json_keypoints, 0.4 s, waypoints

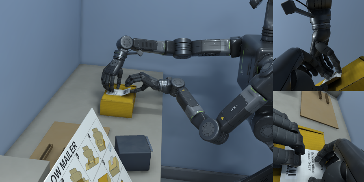R 663 -51 911, -6 -1 -100, 45 89 -3, 34, tips 15 22 125, 21 71 125, 4 71 125, -12 73 122, -27 74 109. L 590 -42 927, 82 3 -57, -57 -2 -82, 25, tips 16 -26 125, 21 -66 125, 4 -66 125, -12 -67 122, -27 -69 110. Base. Camera 491 1449 1502, 4 -93 -37, -99 -8 8
{"right": {"points": [670.1, -50.4, 1031.0, 651.0, -75.6, 912.1, 675.5, -27.3, 910.3], "thumb": [15.3, 22.0, 124.6], "index": [20.8, 71.4, 125.1], "middle": [4.1, 71.0, 125.0], "ring": [-12.0, 72.8, 121.7], "little": [-27.3, 74.0, 109.4]}, "left": {"points": [492.2, -45.2, 995.9, 577.5, -42.2, 908.7, 603.2, -41.4, 945.4], "thumb": [15.5, -26.5, 124.6], "index": [21.0, -66.1, 125.2], "middle": [4.1, -66.3, 125.1], "ring": [-12.5, -66.9, 121.6], "little": [-27.3, -69.4, 109.6]}, "base": [0.0, 0.0, 0.000]}

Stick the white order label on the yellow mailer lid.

{"right": {"points": [670.9, -52.5, 1021.8, 648.8, -81.2, 903.7, 675.6, -29.1, 900.6], "thumb": [15.4, 22.3, 124.7], "index": [20.8, 71.4, 125.0], "middle": [3.1, 79.7, 128.0], "ring": [-12.1, 72.7, 121.7], "little": [-27.3, 73.9, 109.4]}, "left": {"points": [473.5, -44.9, 996.2, 558.6, -41.8, 908.8, 584.5, -41.1, 945.6], "thumb": [15.4, -26.6, 124.6], "index": [20.9, -66.2, 125.2], "middle": [4.1, -66.1, 125.1], "ring": [-12.4, -67.0, 121.5], "little": [-27.4, -69.6, 109.6]}, "base": [0.0, 0.2, 0.000]}
